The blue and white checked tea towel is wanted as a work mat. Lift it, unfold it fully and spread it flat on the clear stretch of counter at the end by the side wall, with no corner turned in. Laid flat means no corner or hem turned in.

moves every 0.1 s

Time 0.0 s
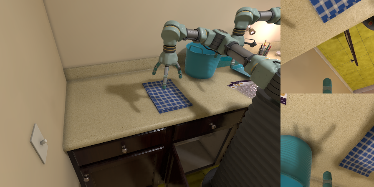C536 R631607482500600500404500472142t500418647i571541647m429541647e702549486 L533615440500600500596500528142t500582647i571459647m429459647e598571461

R502499499t500501500i499500500m501500500 L502498499t500499500i499501500m501500500
Rt500509500i492496500m508496500 L502499500500501500500t500491500i492505500m508505500
R503500498t500512500i490494500m510494500 L502501502500503500500t500493502i496502502m504503502
R504501497501499501500t500511500i491494500m509494500 L503504506500508500500t500489503i485508504m515509504
R505503496501498502500t500508499i491495499m509495499 L503508510500512500500t500498499i497502499m503502499
R507504496502498503500t500506500i491495500m509495500 L504512515500517500500t500500498i500500498m500500498
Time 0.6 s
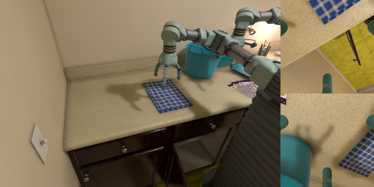C536 R632608481499600501404500471121t500432647i559534647m441534647e703550486 L533616441500600500598500522123t500571649i559466649m441466649e598572461

R509506495502497503500t500505500i491495500m509495500 L505515519500521500500t500502498i503498497m497498497
R511508493502497504500t500506500i490494500m510494500 L506517521500524500500t500498500i500500499m500499499
R512509492503496504500t500507500i490494500m510494500 L506518522501526500500t500492502i489506502m511506502
R514511491503496505500t500508500i490494500m510494500 L506519523501526500500t500482502i476514502m524514502
R515512489504495506500t500508500i490494500m510494500 L506518523501526500500t500496500i496503501m504503501
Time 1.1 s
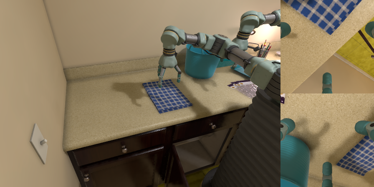C536 R635611479494600504406496467092t500441647i545526647m455526647e708552489 L534623450500600500600500491110t500565648i553469648m447469648e602578463

R517514488504494506500t500508500i490494500m510494500 L506519523500526501500t500505498i508496498m492496498
R518516487504493507500t500508500i490494500m510494500 L506518523500526501500
R519518487504493507500t500508500i489494500m511494500 L506519523500527500500
R520518486505493508500t500511500i494497500m506497500 L505518523501526500500
R521519486505493508500t500512500i495497500m505497500 L505519523501526500500
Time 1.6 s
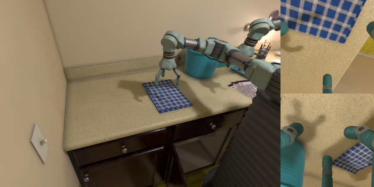C536 R641618475485598509410490458062t500454647i531518647m469518647e717558493 L536631459500600500590500456124t500570647i561465647m439465647e605585464

R521519486505493508500t500512500i497498500m503498500 L505519523501526500500
R521519486505492508500t500501499i497498499m503498499 L506519523500526500500
R520519486505492507500t500506498i489493496m511493496 L506518523500526500500
R519518487505493507500t500505500i499500500m501500500 L506518523500526500500
R519516487504494507500t500508499i493496498m507496498 L506518523501527500500
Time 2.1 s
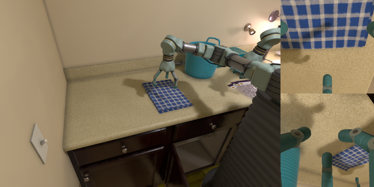C536 R649626470473595513416484449042t500466646i523513645m477513645e725564495 L538639468500600500569500428124t500570646i561465647m439465647e607592464

R517515488504494506500t500514496i486492494m514492494 L505519523501526500500
R516513490504495506500t500501500i501500500m499500500 L505519523501526500500
R513512491504495505500t500497502i508504503m492504503 L505519522500526500500
R511510492503496505500 L505519522500526501500
R510508492502496504500i507504502m493504502e512518502 L505517521500525501500
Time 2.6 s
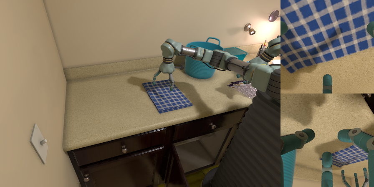C536 R654631467465592516421480442043t500469646i525514646m475514646e731569497 L539647478500600500540500408124t500570646i561465647m439465647e607598463

R509507493502497503500e510519502 L505516520501523500500
R507505495e508516502 L504512516501518500500
R505503496501498501500e506511501 L503509511501513500500
R503501497501499501500 L502505506500508500500
R502500498 L502502503500505500500
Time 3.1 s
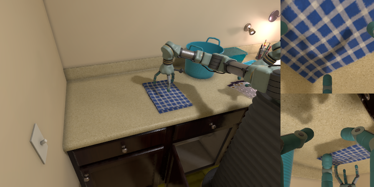C536 R656634465462591517424479439047t500469647i527516647m473516647e734574497 L540652484500600500517500401124t500570646i561465647m439465647e607602462

hold
hold
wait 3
R501499498 L501498498
R501498498 L502497497
hold
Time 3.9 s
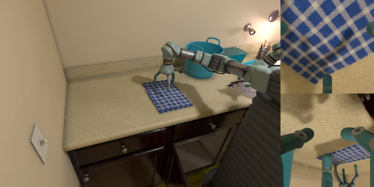C536 R656634465461591517424479439047t500469647i527516647m473516647e734574497 L541653484500600500514500401124t500570646i561465647m439465647e607603462

R501498498
hold
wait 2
L501501499
L502505498
L503512498
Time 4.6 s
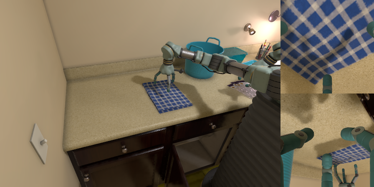C536 R656634465461591517424479439047t500469647i527516647m473516647e734574497 L541653484500600500514500401124t500570646i561465647m439465647e607603462

L504519497
L505524497
L505526496e502523493
L505527496
L505525496
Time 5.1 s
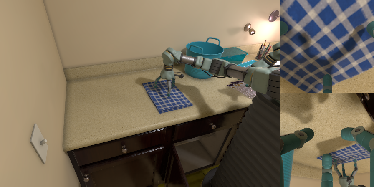C536 R656633465461591517424479439047t500469647i527516647m473516647e734574497 L542662483500600500514500401124t500570646i561465647m439465647e609610461

L504521497
L504515497
L502508498
L502503498
hold
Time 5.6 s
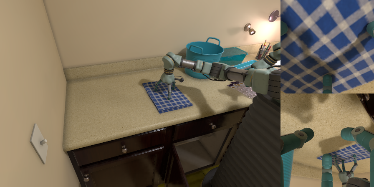C536 R657633465461591517424479439047t500469647i527516647m473516647e734574497 L543667483500600500514500401125t500570646i561465646m439465646e610614459

hold
L502502499500498500500t500501500
L504501499500495500500
L506500500500491500500m501500500
L508500500500487500500
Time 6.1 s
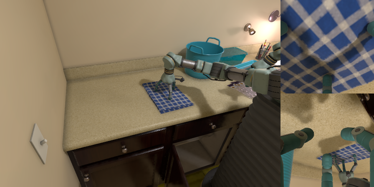C536 R656634465461591517424479439047t500469647i527516647m473516647e734574497 L544667483500600500520500402125t500571646i561466646m439465646e610614460

L511501501500482500500m501500501
L513501501500479500500
L514501501500476500500i500499501
L514501501500475500500
L514501502500474499500i500498500m500501500
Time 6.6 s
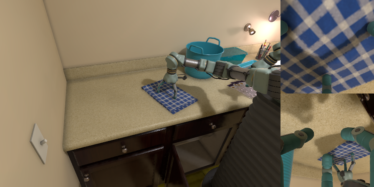C536 R657634465461591517424479439047t500469647i527516647m473516647e734574497 L548667484499600500547501411125t500570646i561466647m440464647e615612461

L514501502500474499500t500500501
L515501502500474499500m500502500
L515501502500474500500
L515501501500475500500i500499500
L515501501500475500500
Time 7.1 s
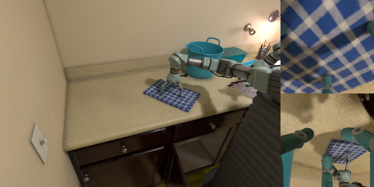C536 R657634465461591517424479439047t500469647i527516647m473516647e734574497 L553667485500600500573500432125t500570647i561465647m439465647e620610462

L514501501500474500500
L514501502500474500500t500501500
L514501502500474500500t500501499
L514501502500474500500
L515501502500474500500
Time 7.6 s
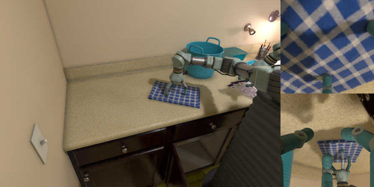C536 R657634465461591517424479439047t500469647i527516647m473516647e734574497 L558667486500600500592500460125t500571646i561465647m439465647e625607464

L514501502500475500500
L513501501500477500500
L511501501500480500500
L509501500500484499500
L507500499500488499500
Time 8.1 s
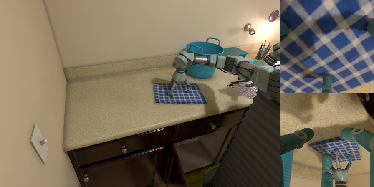C536 R657634465461591517424479439047t500469647i527516647m473516647e734574497 L563667487499600500599501486125t500571646i561465647m439465647e630605464

L505496499
L503492499i500499499
Le500486503
L500493499t500500501e497477505
Lt500499500i500501500m500500499e496468506
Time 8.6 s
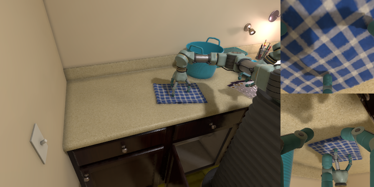C536 R657634465461591517424479439047t500469647i527516647m473516647e734574497 L563666487500600500600500491125t500571647i561464646m439466647e631601465

Lt500499500e494464506
Lm500499500e492463505
Le492464503
Le490465502
Le488463500
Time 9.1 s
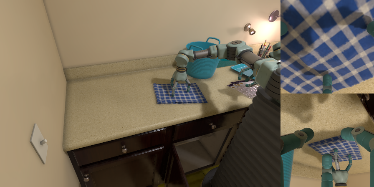C536 R656633465461591517424479439047t500469647i527516647m473516647e734574497 L563665487500600500600500491124t500570646i561465646m439465647e629587467

Re502503500 Le484464500
Le480461498
Le476459497
L502495499500501500500t500493500i492505500m506504500e481467496
L503488498500503500500t500488500i489507500m510506500e489473496
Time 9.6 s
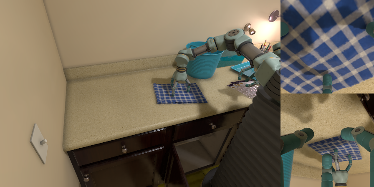C536 R656634465461591517424479439047t500469647i527516647m473516647e734574497 L563665487500600500600500491117t500567647i557467646m442466647e622573466

L505482497501506500500i489507500m510506500
L507478496502510500500t500493500i489506500m510506500
L510479494502515499500t500496500i488506500m510506500
L512483493502519498500t500496500i489506500m510506500
L514489492503522498500t500494500i489506500m510506500
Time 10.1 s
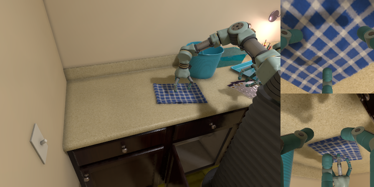C536 R657634465461591517424479439047t500469647i527516647m473516647e734575497 L567658485501600502597499474085t500556647i540477646m457475647e624564465

L515494491503524498500t500492500i490506500m510506500
L516496491503525498500t500491500i495503500m510506500
L516497491503526498500t500490500i496502500m505502500
L517497491503526498500t500488500i497502500m505502500
L516497490503526497500t500498500i498501500m503501499e501489497
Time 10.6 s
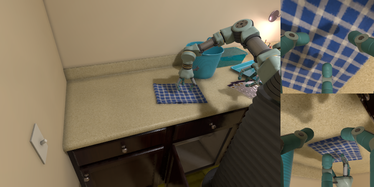C536 R657634465461591517424479439047t500469647i527516647m473516647e734575497 L573657482505600505582499443061t500541647i532481646m467481647e628561464

L516497490503526497500t500493498i488507497m513508496e499489497
L516497490503526497500t500495500i499501500m501501500
L516498491503526498500t500490499i491505498m509505498
L516498491504526498500t500500501i504498502m495497502
L516498491504526498500t500500501i504498501
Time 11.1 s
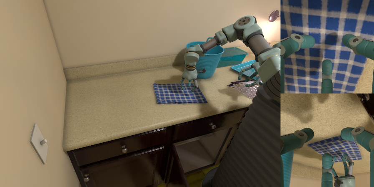C536 R656634465461591517424479439047t500469647i527516647m473516647e734575497 L579657479511599507557499418048t500535646i527485646m474484646e629557463

L516498491503526498500
L516497491503526498500
L516497491503525497500
L516497491503525497500
L516498491503525497500
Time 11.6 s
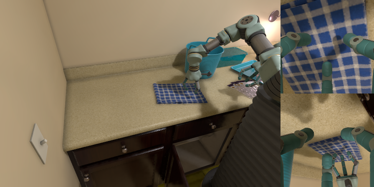C536 R657634465461591517424479439047t500469647i527516647m473516647e734575497 L585656476516598506526502403055t500535647i531482646m470482647e632556463

L516498491503526498500
L516498491504526498500e505498499
L516497491504526498500
L516497491504526498500
L516498490503526498500e501493498
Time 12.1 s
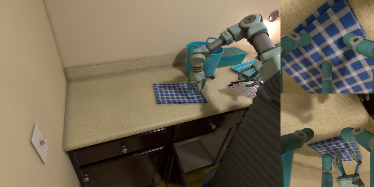C536 R657634465461591517424479439047t500469647i527516647m473516647e734575497 L592656473521598504491506401055t500535647i531482646m470482647e635555462

L516498491503526498500e499493498
L516498491503525497500e498490497
L515498491503525497500e498491497
L514498492503523498500e498492497
L512497493503520498500e498492497
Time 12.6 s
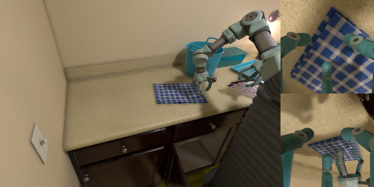C536 R657634465461591517424479439047t500469647i527516647m473516647e734575497 L598655470525597501459511410055t500535647i531482646m470482647e635551461

L510497494502516499500e497492497
L508498495501512499500e495493498
L505498497501508499500e495494498
Le495497499
L501499498
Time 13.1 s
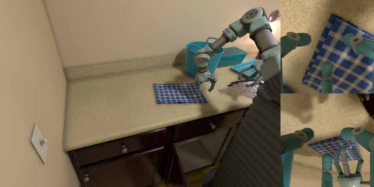C536 R657634465461591517424479439047t500469647i527516647m473516647e734575497 L600655469526597499447513416055t500535647i531482646m470482647e634547460

hold
hold
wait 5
L502504500500497500500
L505510500500495500500
L507518501500492500500
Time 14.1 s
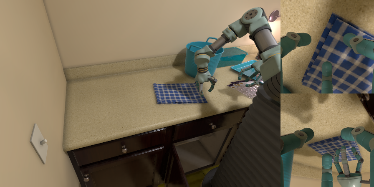C536 R657634465461591517424479439047t500469647i527516647m473516647e734575497 L601656469526596499449513415055t500535647i531482646m470482647e633548460

L509523502500492500500
L507524502500493500500
L505522501
L502517499
L501512499
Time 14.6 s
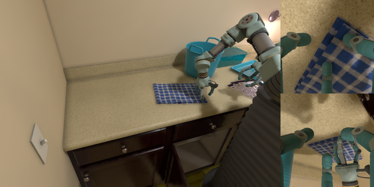C536 R657634465461591517424479439047t500469647i527516647m473516647e734575497 L603665470526596501455513411055t500535647i531482646m470482647e633554462

L500507498
hold
Lt500501500
Lm499501500
hold
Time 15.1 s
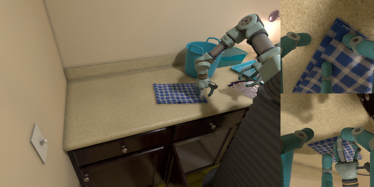C536 R657633465461591517424479439047t500469647i527516647m473516647e734575497 L603666470526597501456513411054t500535646i531482646m470481647e633555463

Lm499502500
Lt500499500i498501500m501503500
L500502499t500498500i496502499m503503499
L499502499t500494499i492505498m508506498
L499502499t500492498i489506497m511507497
L499502499t500492498i490506497
